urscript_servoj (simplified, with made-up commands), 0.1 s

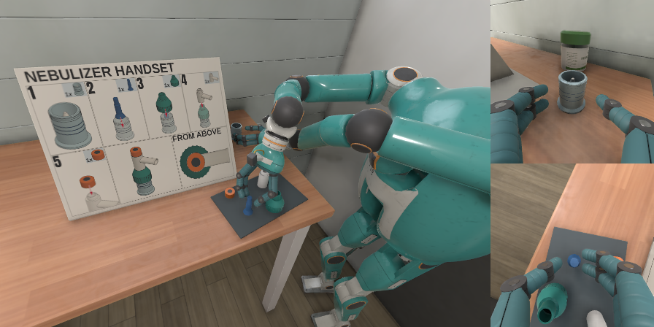R joints 83 35 -58 95 68 -80 120, 522 30 69, 32 30 -90, 69 -72 1, 27, tips 0 -23 145, 12 21 146, -12 21 146. L joints 113 -12 -118 63 13 -49 -137, 511 -334 34, 77 -58 -25, -60 -80 0, 68, tips 0 43 145, 12 -42 147, -12 -42 147. Torso joints 482. Base. Camera 606 421 520, -12 -75 -65, -99 10 7
right: servoj([1.4514, 0.6028, -1.0098, 1.6574, 1.1918, -1.3877, 2.0982])
right: rq_move(200)
right: set_thumb([0.000, -0.023, 0.145])
right: set_index([0.012, 0.021, 0.146])
right: set_middle([-0.012, 0.021, 0.146])
left: servoj([1.9733, -0.2170, -2.0657, 1.1069, 0.2263, -0.8560, -2.3952])
left: rq_move(117)
left: set_thumb([0.000, 0.043, 0.145])
left: set_index([0.012, -0.042, 0.147])
left: set_middle([-0.012, -0.042, 0.147])
set_torso([0.482])
set_base([0.000, 0.000, 0.0000])

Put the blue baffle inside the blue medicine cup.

right: servoj([1.4452, 0.6021, -1.0127, 1.6585, 1.1872, -1.3835, 2.0986])
right: rq_move(197)
right: set_thumb([0.000, -0.024, 0.146])
right: set_index([0.012, 0.023, 0.147])
right: set_middle([-0.012, 0.023, 0.147])
left: servoj([1.9297, -0.2610, -2.0835, 0.9759, 0.2284, -0.7826, -2.4147])
